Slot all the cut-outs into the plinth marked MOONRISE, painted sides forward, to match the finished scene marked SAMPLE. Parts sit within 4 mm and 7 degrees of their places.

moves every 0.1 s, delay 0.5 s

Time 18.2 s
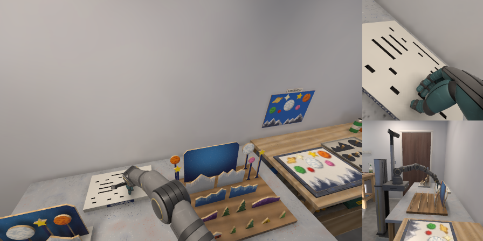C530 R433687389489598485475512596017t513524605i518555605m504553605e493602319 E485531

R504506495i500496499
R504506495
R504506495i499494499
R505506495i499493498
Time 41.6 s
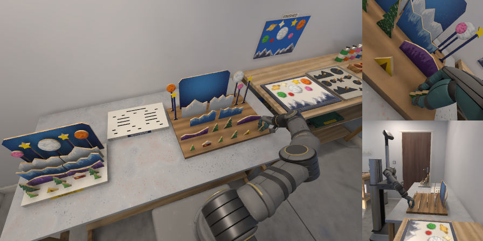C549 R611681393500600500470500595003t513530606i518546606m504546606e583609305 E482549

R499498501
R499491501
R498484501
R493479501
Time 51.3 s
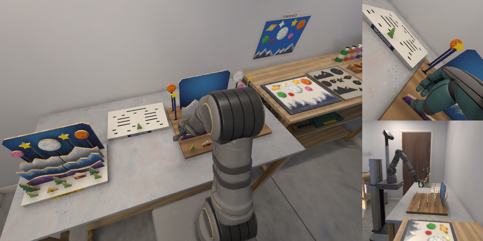C549 R504663368499600501470499595017t513525605i518555606m504554606e521553300 E482549

hold
hold
hold
hold
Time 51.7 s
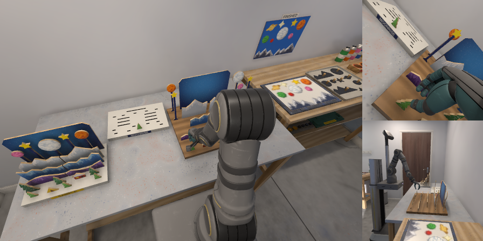C549 R514667361499600501469499595017t513525605i518555606m504554606e525552299 E482549

R499500500
hold
R499500500
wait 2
R500508501
R501516501500501499500
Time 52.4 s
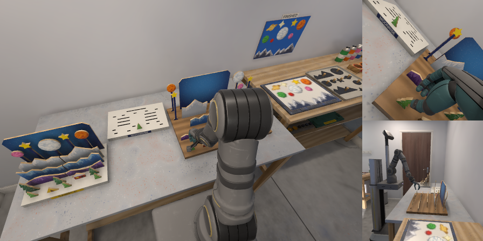C549 R514668361499600500470499595017t513525605i518555606m504554606e524552299 E482549

R501524501
R500527500
R500526500
R500522500
R501513501
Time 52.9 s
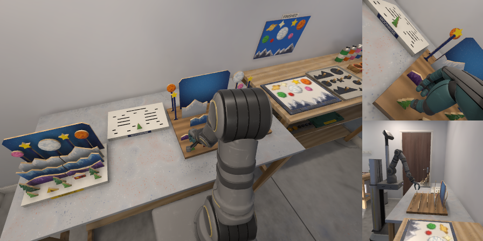C549 R514668361499600500470499595017t513525605i518555606m504554606e524553300 E482549

hold
hold
Rt499504500i499495500m500496500
Rt499506500i499493500m500494500
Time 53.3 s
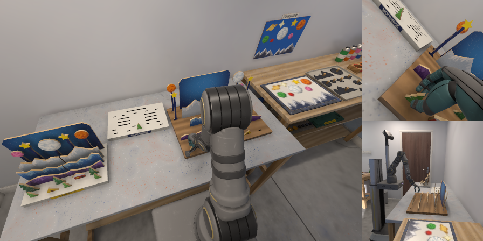C549 R514678361500600500470500595017t513525605i518555606m504554606e520558309 E482549

Ri500492499m500494499
R500500500t500506499i500492499m500494499
Rt500505500i500493500m500494500
Rt501500500i500498500
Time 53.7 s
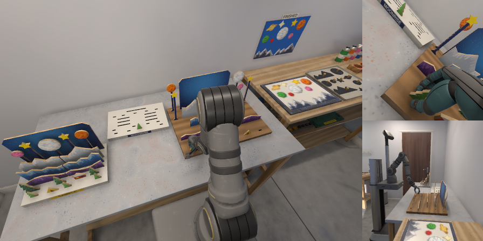C549 R514681361500600501470500596017t513525605i518555606m504554606e519561312 E482549

Rt501504498i500497498m500500499
Rt501508497i499495498m500500498
R500500500
Rm500498499
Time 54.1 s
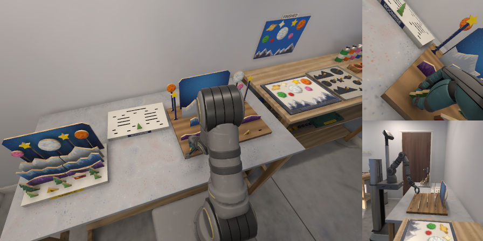C549 R514681361500600501470500596005t512530605i518547606m504548605e519560312 E482549

Ri500494498
hold
R500498500
R500491500
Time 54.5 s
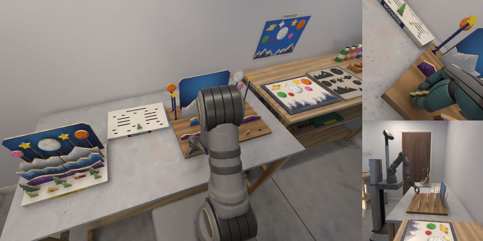C549 R514681361500600500470500596003t513531604i518545606m504547605e519560312 E482549

R499484501
R493481504
R484481508
R469479515
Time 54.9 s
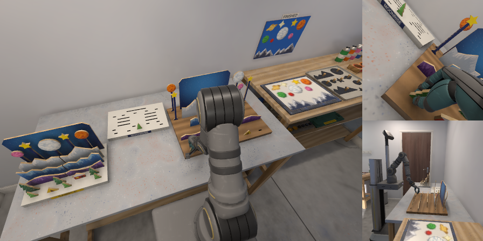C549 R514681361500600500470500596003t512531604i518545606m504547605e519560312 E482549

R458478522500501500500
R451482529500502500500
R451488535500503501500
R454495542500503501500
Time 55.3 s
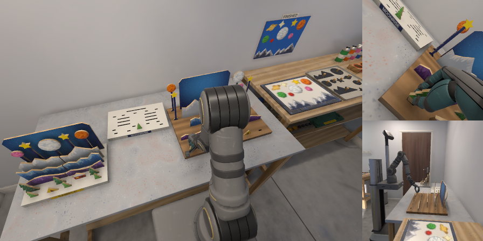C549 R513677362500600500470500596002t512531604i518545606m504547605e520557308 E482549

R458500547
R461505550500501500500
R464508551
R468510550
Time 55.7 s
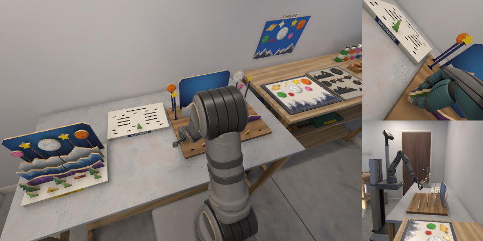C549 R499669369500600500472500596002t512531604i518545606m504547605e515556304 E482549

R473511544
R482512531
R490511518
R497507508
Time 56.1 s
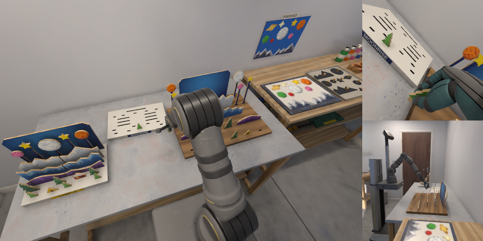C549 R483669386500600500474500597002t512531604i518545606m504547605e507563311 E482549

hold
hold
R501500500
R501500500
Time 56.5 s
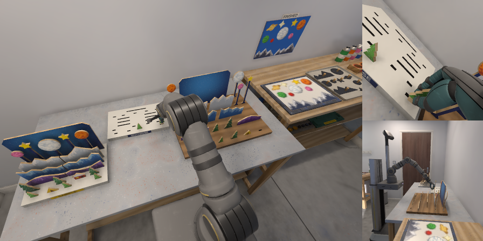C549 R472673401500600499474501597002t512531604i518545606m504547605e503576320 E482549

hold
hold
R501499500
hold
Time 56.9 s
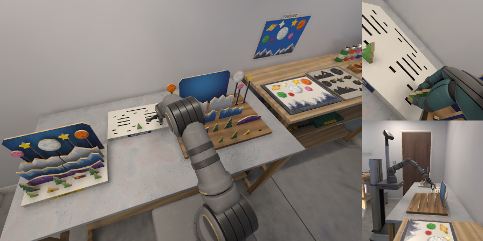C549 R471675404500600500474500597002t512531604i518545606m504547605e502578322 E482549

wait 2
R501501500501502501500
R502503501502505504500
R502505500502506505500
R502506501
R501506500
R500506500
R500506500
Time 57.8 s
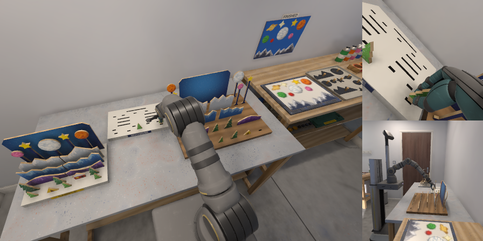C549 R471675404499600501476499597002t512531604i518545606m504547605e502578322 E482549

R500506500
R501506500
R501506500
hold
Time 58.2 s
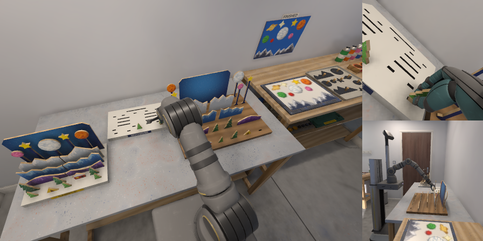C549 R472677404495600503480497598002t512531604i518545606m504547605e500579322 E482549

hold
hold
Rt500505499i499496499
Rt500501500i500499500m500499500
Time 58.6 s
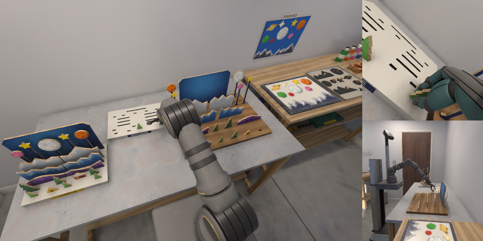C549 R472679404495600502480497598002t512531604i518545606m504547605e500581322 E482549

Rt500499500i500501500m500501500
Rt500499500i500501500m500502500
Rt500498500i500502500m500502500
Rt500498500i500503500m500503500
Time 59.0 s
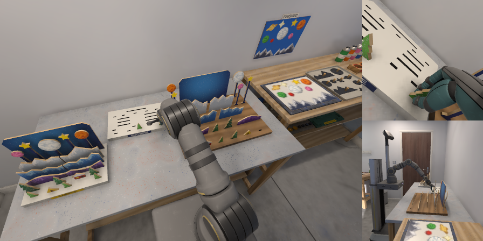C549 R472680404495600503480497598002t512531604i518545606m504547605e499581323 E482549

Rt500494500i500508500m500506500
Rt500496500i500507499m500505500
hold
hold
R500497500
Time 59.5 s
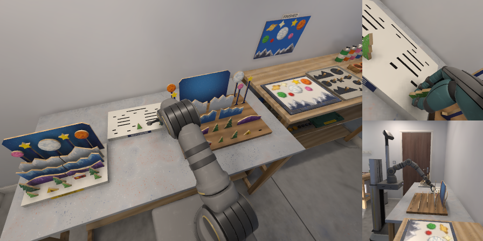C549 R472680404495600502480497598007t512529605i518547606m504549605e499581323 E482549

R500487500
R501475500
R501466500
R504462500
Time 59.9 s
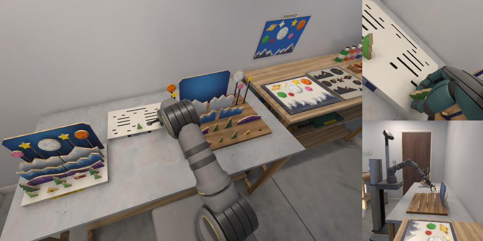C549 R472680404495600502480497598017t512525605i518554605m504554605e499581323 E482549

R513460498499499502500
R526461496498498504500
R542470493498498505500
R553480491498497505500
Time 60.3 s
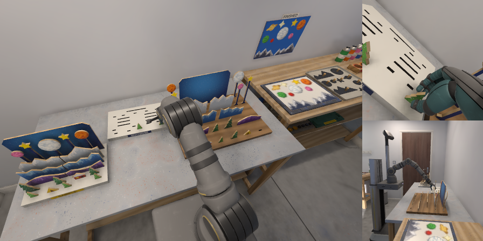C549 R472675404495600503480497598017t512525605i518555605m504554605e500579321 E482549

R560492488498497505500
R562501487498497505500
R562507486498497505500
R562510485497498505500
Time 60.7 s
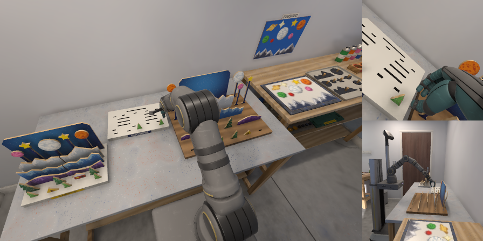C549 R478660403492600501479497598017t512525605i518555605m504554605e509569318 E482549

R561512483497497505500
R560512479497497506500
R557508474497497507500
R556504469498497506500
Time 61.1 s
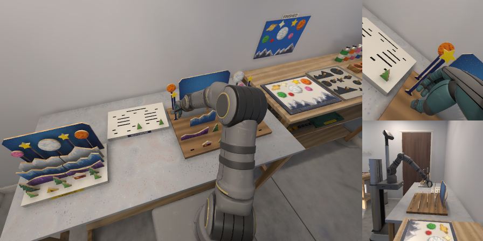C549 R499658398486599499476498597017t512525605i518555605m504554605e532564316 E482549

R555503468498498504500
R555504470
R553506474499500501500
R548507478
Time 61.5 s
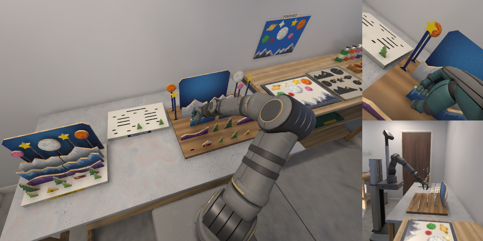C549 R521662390480598495472499596017t512525605i518555605m504554605e557568311 E482549

R534508485
R519509492
R507506497
hold
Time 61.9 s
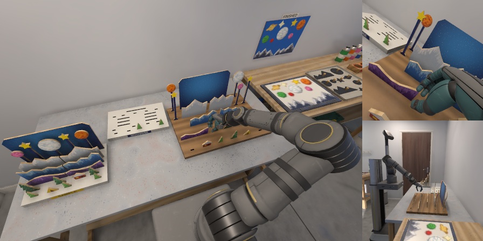C549 R541664379475597493470499595017t512525605i518555605m504554605e575574297 E482549

hold
hold
hold
hold
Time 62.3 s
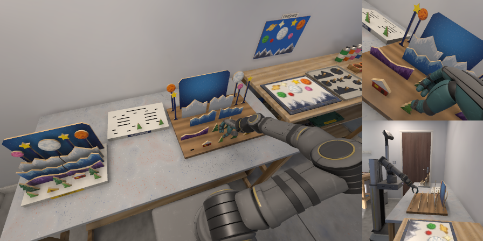C549 R552667373475596493470499595017t512525605i518555605m504554605e581578288 E482549

hold
R499500501
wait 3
R500508501
R500516502
R500524502
R499528501
R500526500
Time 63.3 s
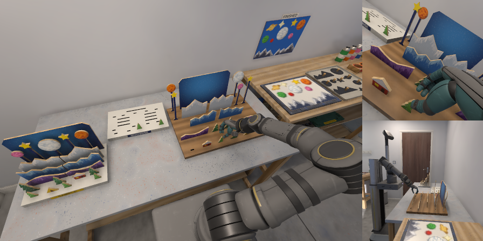C549 R552667373475597492470500595017t512525605i518555605m504554605e581579288 E482549

R499522500
R500513501
hold
hold
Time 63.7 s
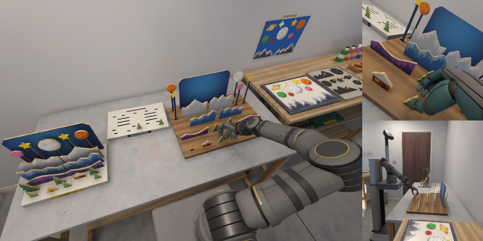C549 R553673374475596492470500595017t512525605i518555605m504554605e582582290 E482549

Rt500504500i500498500m500497500
Rt500506500i500496500m500495500
Ri500496500m500495500
Rt500506500i500495500m500495500
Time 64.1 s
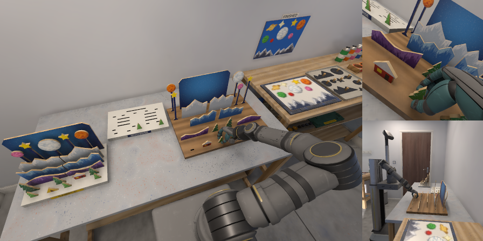C549 R552681374475596492470500595017t512525605i518555605m504554605e584587293 E482549

Rt500505500i500495500m500495500
Rt500505500i500495500m500495500
Rt500501500i500495500m500500499
Rt501506498i500498499m500498499
